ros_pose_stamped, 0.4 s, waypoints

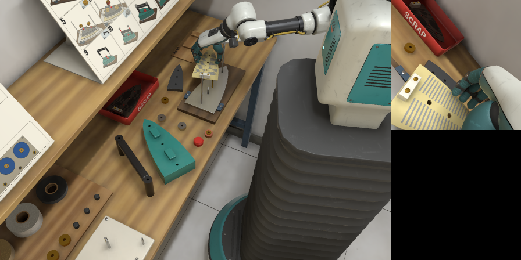R 350 -377 114, 1 -4 -100, 100 -4 1, 55, tips 15 13 124, 21 83 125, 4 82 126, -12 77 122, -28 79 109. Base. Camera 279 650 1035, 7 -61 -79, -99 -12 1
pose: {position: {x: 0.3496, y: -0.3767, z: 0.1138}, orientation: {x: 0.722, y: 0.692, z: -0.009, w: 0.017}}
gripper: {position: 0.0546}
thumb: {thumb_x: 0.0147, thumb_y: 0.0128, thumb_z: 0.1244}
index: {index_x: 0.0212, index_y: 0.0830, index_z: 0.1251}
middle: {middle_x: 0.0035, middle_y: 0.0818, middle_z: 0.1257}
ring: {ring_x: -0.0123, ring_y: 0.0770, ring_z: 0.1217}
little: {little_x: -0.0278, little_y: 0.0787, little_z: 0.1093}
base: {forward: 0.0000, left: 0.0000, turn_left: 0.000}

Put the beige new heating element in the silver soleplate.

pose: {position: {x: 0.3250, y: -0.3304, z: 0.1066}, orientation: {x: 0.813, y: 0.582, z: -0.013, w: 0.017}}
gripper: {position: 0.0399}
thumb: {thumb_x: 0.0166, thumb_y: 0.0345, thumb_z: 0.1205}
index: {index_x: 0.0211, index_y: 0.0696, index_z: 0.1234}
middle: {middle_x: 0.0037, middle_y: 0.0738, middle_z: 0.1243}
ring: {ring_x: -0.0123, ring_y: 0.0768, ring_z: 0.1217}
little: {little_x: -0.0277, little_y: 0.0786, little_z: 0.1093}
base: {forward: 0.0001, left: 0.0002, turn_left: 0.000}
